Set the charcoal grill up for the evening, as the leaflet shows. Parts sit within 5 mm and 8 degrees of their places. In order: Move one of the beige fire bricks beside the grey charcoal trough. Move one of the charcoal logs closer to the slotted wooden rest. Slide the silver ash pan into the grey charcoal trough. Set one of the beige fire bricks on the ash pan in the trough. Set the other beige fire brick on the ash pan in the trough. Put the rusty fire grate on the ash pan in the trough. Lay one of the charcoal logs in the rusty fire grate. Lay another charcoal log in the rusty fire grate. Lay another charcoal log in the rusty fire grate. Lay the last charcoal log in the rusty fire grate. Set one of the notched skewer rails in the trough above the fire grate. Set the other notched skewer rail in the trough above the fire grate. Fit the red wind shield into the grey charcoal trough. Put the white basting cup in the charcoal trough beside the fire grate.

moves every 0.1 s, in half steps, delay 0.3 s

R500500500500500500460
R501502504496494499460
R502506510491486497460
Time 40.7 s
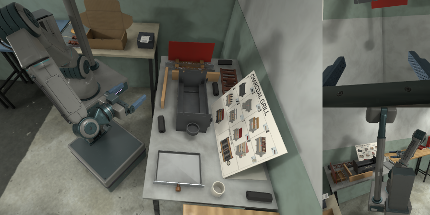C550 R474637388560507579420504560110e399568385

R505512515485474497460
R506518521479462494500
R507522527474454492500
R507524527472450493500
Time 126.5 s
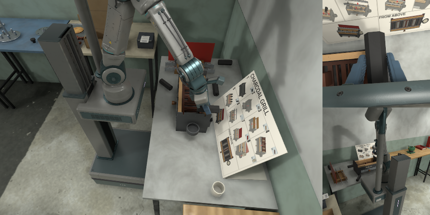C550 R552664387543590495489500401036e472555431

R480544560
R491540528
R497526505
hold
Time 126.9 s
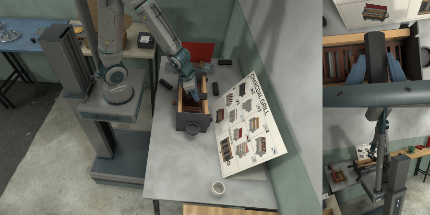C550 R544670411543590495489499401036e463553433

R500500500500498500500
R500498500
hold
hold
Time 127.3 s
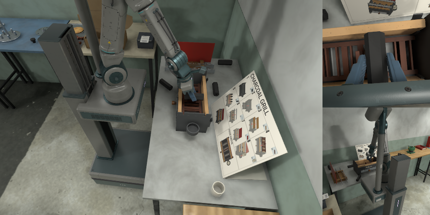C550 R543676414542590495489500401036e466554434

R500516500
R500530500502500498500e530506487
R500536498e533508478
R498528498e526508475
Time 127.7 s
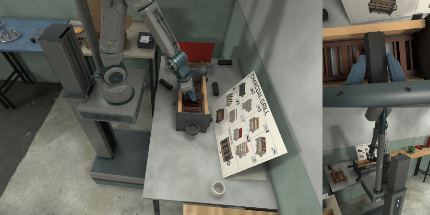C550 R543676414542591495490500401036e466554434

R498526498e523508480
R498524500500498502500e524508488
R498526500e531510505
R500528500500500500500e537512524
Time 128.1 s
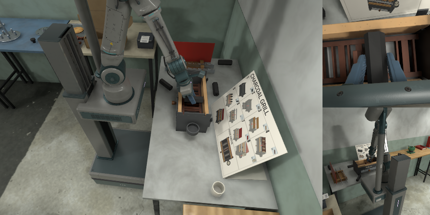C550 R543682414543590496490500401036e472555430

R500534500e547520538
R502536500
R502528500
R500518498
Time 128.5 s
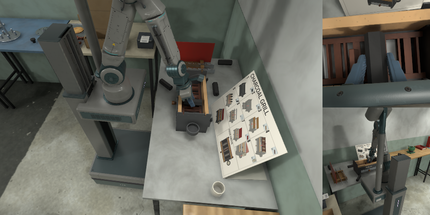C550 R543687414542590496490500400036e478557431

hold
hold
R500500500
hold
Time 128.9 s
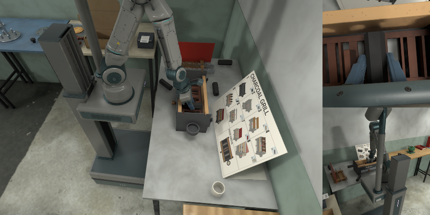C550 R543693414543590496490500400036e486561437

R500500500500500500510
R500500500500500500508
hold
hold
R500492502
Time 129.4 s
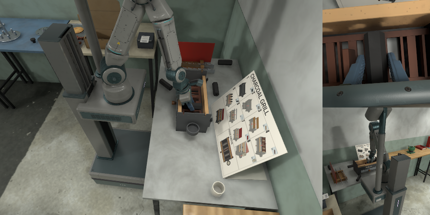C550 R543694414543590496490500400046e487561437

R500470502
R498456502
R500458502500496500500
R507468503498494500500
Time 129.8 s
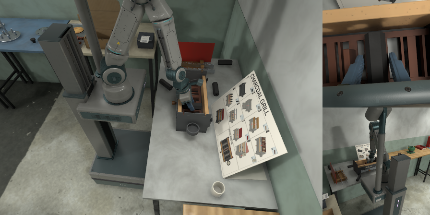C550 R543693414543590496490500400044e486561437

R513472504498494500500e472490493
R507472505498494502500e479494520
R505474507500494502500e481494530
R503474508498494502500e480494526
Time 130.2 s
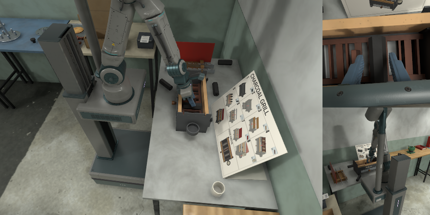C550 R544685415543590496492499400044e476556430

R505476505
R507474507498494502500
R522474523497478505500
R540476542492458510511
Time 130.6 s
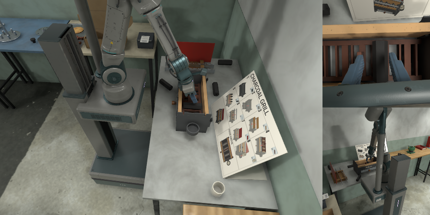C550 R545679416542591497497499400044e472555434

R552480556488448514500
R553482560488444514500
R553482558490444514500
R552482556490444514500
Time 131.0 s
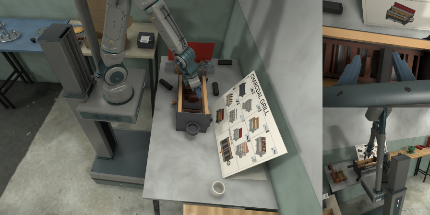C550 R550674422538593502516495401055e471555438

R554482555488444514500
R555482557488444512500
R554482555490444512500
R554482555490444514500
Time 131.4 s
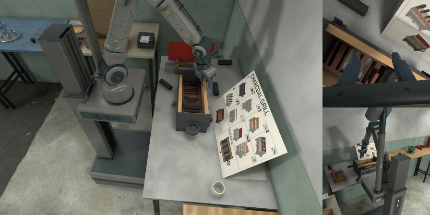C550 R561670434526596507554492416055e478558444

R554484555490444514500e550534530
R552488556490444512500e552538531
R552510554490446512500
R552538552490448512500
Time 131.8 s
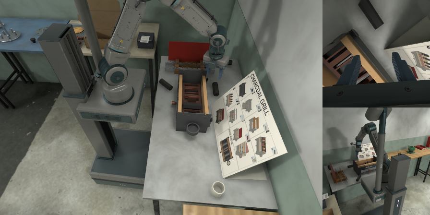C550 R572667445513599507583493444055e488563449

R541578539492458510500
R529606525495472507500
R512618512496486503500
R505614503498494500500e546552516
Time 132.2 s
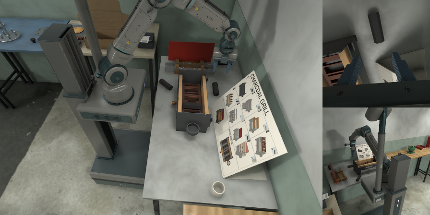C550 R583671456503600502598498480055e500572455

R500590502e531540513
R500560500e522528508
R500530500
hold
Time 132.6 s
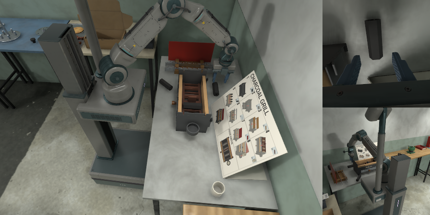C550 R586694458500600500599500489055e512584459

hold
hold
hold
R499510504501500508500
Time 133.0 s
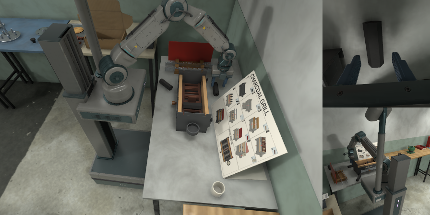C550 R586699458500600500599500489055e515588460

R498522511502500514500
R498534514
R498536513501500506500
R497534509
R499532504
